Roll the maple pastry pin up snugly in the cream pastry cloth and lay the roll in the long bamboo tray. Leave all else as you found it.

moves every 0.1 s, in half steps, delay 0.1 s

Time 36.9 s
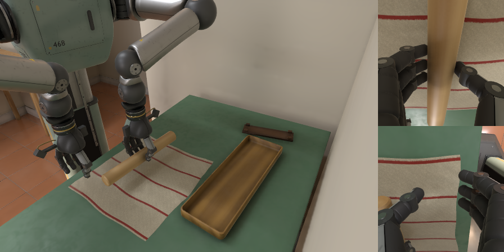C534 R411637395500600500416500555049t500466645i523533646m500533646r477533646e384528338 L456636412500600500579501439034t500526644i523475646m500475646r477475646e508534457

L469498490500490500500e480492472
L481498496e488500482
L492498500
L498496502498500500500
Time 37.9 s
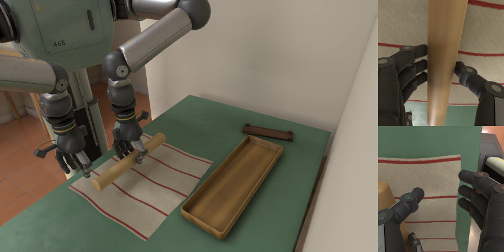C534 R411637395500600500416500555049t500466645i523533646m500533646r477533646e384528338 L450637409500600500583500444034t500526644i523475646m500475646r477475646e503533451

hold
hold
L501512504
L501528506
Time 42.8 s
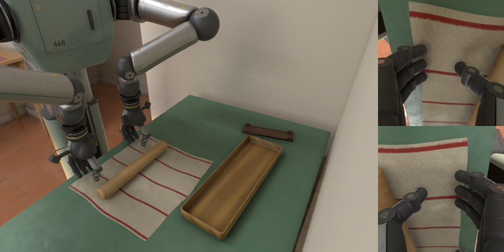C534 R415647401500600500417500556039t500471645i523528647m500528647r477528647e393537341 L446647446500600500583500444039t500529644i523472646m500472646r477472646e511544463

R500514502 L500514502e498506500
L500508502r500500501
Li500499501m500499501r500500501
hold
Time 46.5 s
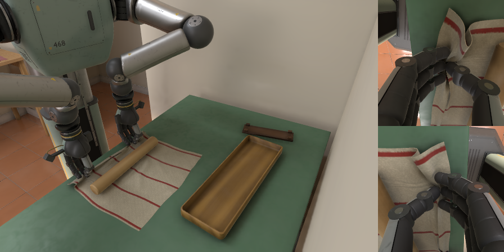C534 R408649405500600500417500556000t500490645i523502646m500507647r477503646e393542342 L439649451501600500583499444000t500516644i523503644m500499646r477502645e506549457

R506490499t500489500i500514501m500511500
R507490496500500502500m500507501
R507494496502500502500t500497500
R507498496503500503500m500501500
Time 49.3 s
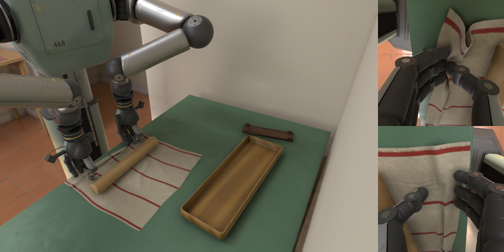C534 R409649405498600501417498556036t500472645i523526647m500526646r477527646e392542342 L439649451500600500583499444000t500515644i523503644m500499646r477502645e506549457

Ri500495500
Rt500505500i500495500m500495500r500495500
Rt500505500i500495500m500495500r500495500
Rt500506500i500495500m500495500r500495500 Lm500504498
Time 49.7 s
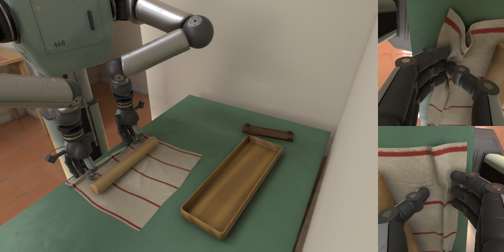C534 R410649405499600501417498556029t500474645i523521647m500521646r477522646e392542342 L439649451500600500583499444000t500515644i523503644m500499646r477502645e506549457

Ri500495500m500495500r500495500
Rt500506499i500495500m500495500r500495500
Rt500506499i500495500m500495500r500495500
Rt500506499i500495500m500495500r500495500
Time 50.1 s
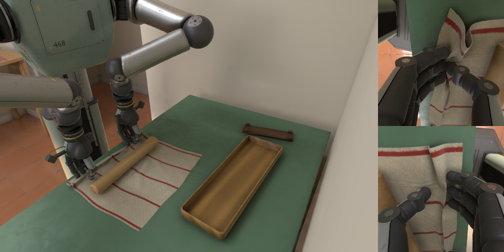C534 R410649404499600501417499556021t500477645i523516647m500516647r477516647e392542342 L439649451500600500583499444000t500515644i523503644m500499646r477502645e506549457

Rt500506500i500495500m500495500r500495500
Ri500495500m500495500r500495500
Rt500506500i500495500m500495500r500495500
Rt500507499i500495500m500495500r500495500
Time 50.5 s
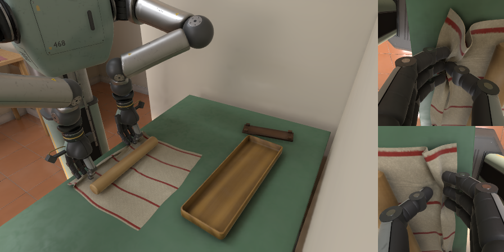C534 R410649404499600501417499556013t500479646i523510647m500510647r477510647e392542342 L439649451500600500583499444000t500515644i523503644m500499646r477502645e506549457

Rt500507499i500495500m500495500r500495500
Rt500507499i500495500m500495500r500495500
Rt500507499i500494500m500494500r500495500
Rt500507499r500495500
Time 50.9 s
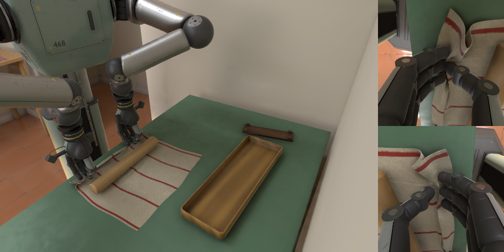C534 R410649404499600501417499556005t500482646i523504647m500505647r477505647e392542342 L439649451500600500583499444000t500515644i523503644m500499646r477502645e506549457

hold
Rt500507499
hold
Rt500504498i500499499m500497499r500499499
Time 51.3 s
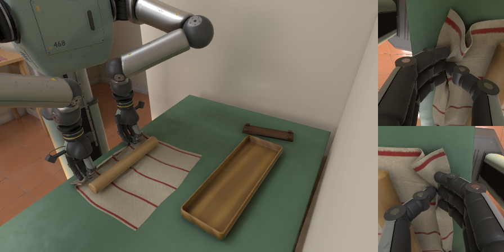C534 R410649404499600501417498556000t500484646i523500647m500502648r477500647e392542342 L439649451500600500583499444000t500515644i523503644m500499646r477502645e506549457

Rt500508497i500497499m500495498r500497499
Rt500511495i500496498m500494497r500496498
Rm500493497r500496498
hold
Rt500511496
hold
R495504503500500500500
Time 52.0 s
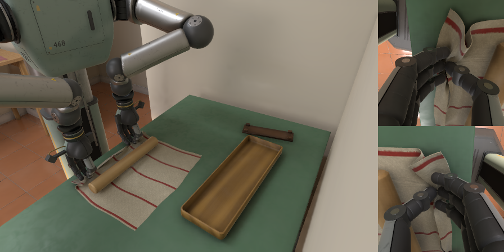C534 R410649405499600501417498556000t500485645i523496645m500502647r477496645e392542342 L439649451500600500583499444000t500515644i523503644m500499646r477502645e506549457

hold
hold
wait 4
R497504503498500500500
hold
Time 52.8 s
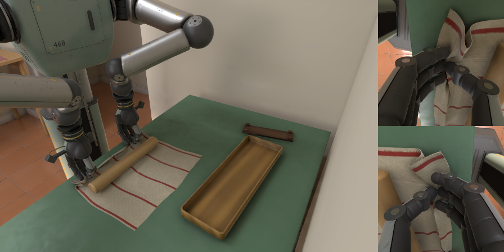C534 R410649405499600501417499556000t500485646i523496645m500502647r477496645e392542341 L439649451500600500583499444000t500515644i523503644m500499646r477502645e506549457

hold
hold
R497504503500500500500
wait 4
R498496500 L500494500
R502484500500498500500 L503484497
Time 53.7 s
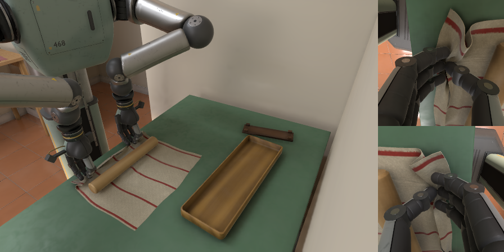C534 R410649405500600500417500556000t500485646i523496645m500502647r477496645e393542342 L439649451500600500583499444000t500515644i523503644m500499646r477502645e506549457

R510472498m500493497 L509472494500498500500
R515468495500498498500 L512466491i500501500r500501499
R518468490 L516468490t500494498m500506498
R518470490 L518472488
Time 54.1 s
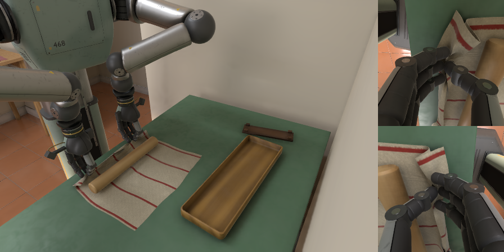C534 R412644404500600500416500555000t500486645i523496645m500504648r477496645e393538341 L441644450500600500584500445000t500513644i523503644m500498647r477502645e507544458

R516474490 L516476490
R515480493 L513480493i500501500m500506498r500501500
L507488496
hold
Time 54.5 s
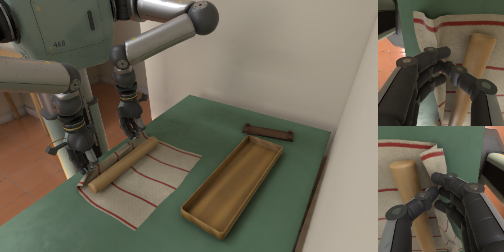C534 R415639401500600500416500555000t500487645i523496645m500504648r477496645e391533341 L445639447500600500584500445000t500511643i523504644m500498647r477503644e510539461

R498498502 Lt500495498i500497500m500503497r500497500
hold
Lt500498499i500495501m500501498r500496501
Lt500501501i500495502m500501500r500496502
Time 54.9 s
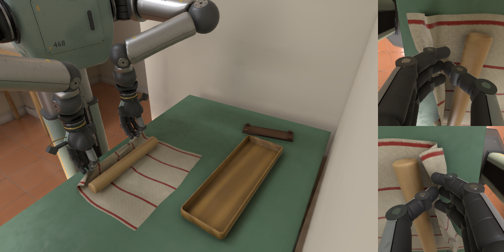C534 R416639401500600500416500555000t500487645i523496645m500504648r477496645e392533341 L445638447500600500583500445000t500511643i523502644m500497647r477502644e510538461

Lt500502501m500501500r500496502
L495498505t500505501i500492502m500495500r500492502e499492496
L492500510t500509501i500485501m500490499r500485501e496486491
L490500512t500510501i500484500m500484500r500484500e491484488
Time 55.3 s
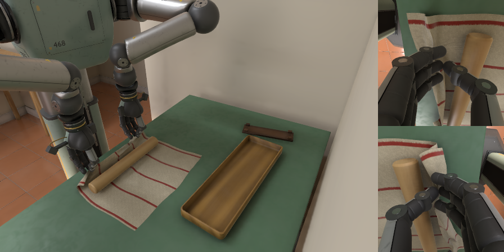C534 R416639401500600500416500555000t500487645i523496645m500504648r477496645e392533341 L445638447500600500584500445000t500513644i523497646m500495647r477496646e510538460

L488502513500498500500i500486500m500486500r500486500e494492489
L489504515t500505500i500492500r500492500e496500493
L489506515e497506495
L492506512
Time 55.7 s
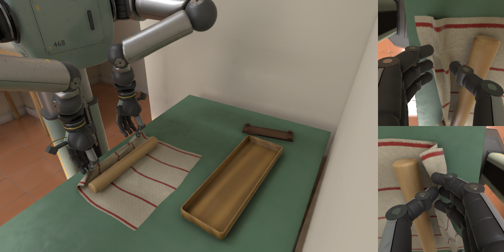C534 R416639401500600500416500555000t500487645i523496645m500504648r477496645e392533341 L443639450500600500584500446024t500522645i523480647m500480646r477480647e508536457

L494508509
L495512507
L497514505
L498516502
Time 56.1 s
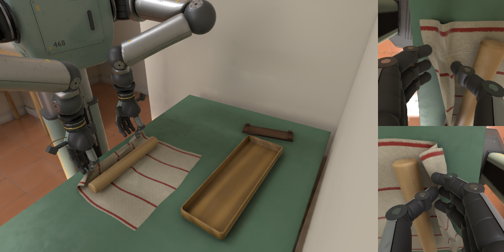C534 R416639401500600500416500555000t500487645i523496645m500504648r477496645e392533341 L441641452500600500584500446027t500523645i523479647m500478646r477479647e507538457

L498516502
L498518502
L498520502
L498520502e506524511
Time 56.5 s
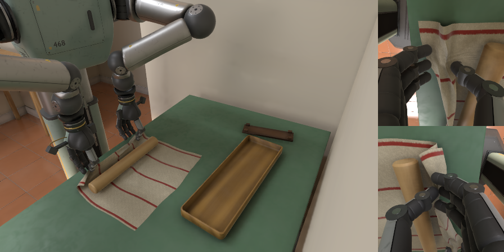C534 R416639401500600500416500555000t500487645i523496645m500504648r477496645e392533341 L441645452500600500584500446027t500523645i523479647m500478646r477479647e507542457

L500516502e507524515
L500514502e505522513
L498512502e504514507
hold
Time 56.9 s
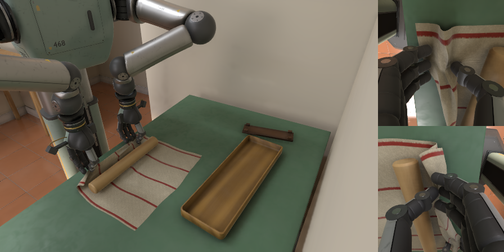C534 R416639401500600500416500555000t500487645i523496645m500504648r477496645e392533341 L441648452500600500584500446027t500523645i523479647m500478646r477479647e507547459

L500506502
hold
Li500499501
hold
Lt500497500i500502500m500502500r500503500
L502504500t500496500i500504500m500504500r500505500
L504504499
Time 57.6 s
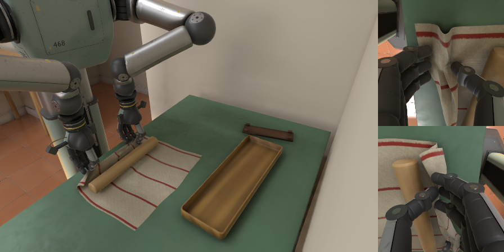C534 R416639401500600500416500555000t500487645i523496645m500504648r477496645e392533341 L441649452500600500584500445027t500523645i523479646m500479646r477479646e507547459

L504504499t500496500i500504500m500504500r500505500
L504504499t500496500i500504500m500504500r500505500
Lt500496500
L502504500t500496500i500504500m500503500r500505500
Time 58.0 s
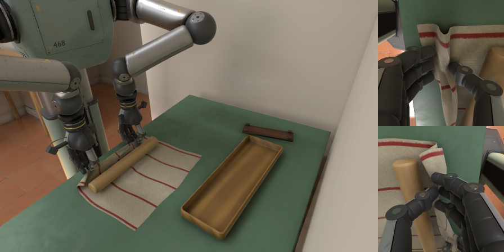C534 R416639401500600500416500555000t500487645i523496645m500504648r477496645e392533341 L442649451500600500584500446018t500519644i523484646m500483646r477484646e508547459

L504504499t500496501m500503501
L504504499i500503501m500503501r500505501
L504504499t500496500i500503500m500504500r500505500
Lt500495500i500504500m500505500r500505500
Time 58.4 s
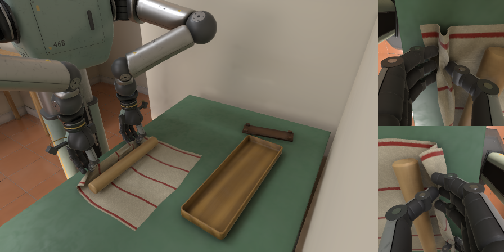C534 R416639401500600500416500555000t500487645i523496645m500504648r477496645e392533341 L443649451500600500584500446011t500515645i523487646m500487646r477489647e508546460

Lt500495500i500505500m500505500r500506500
Lt500495500m500504500r500505500
Lt500495500i500504500m500504500r500506500
Lt500499500i500505500m500505500r500505500
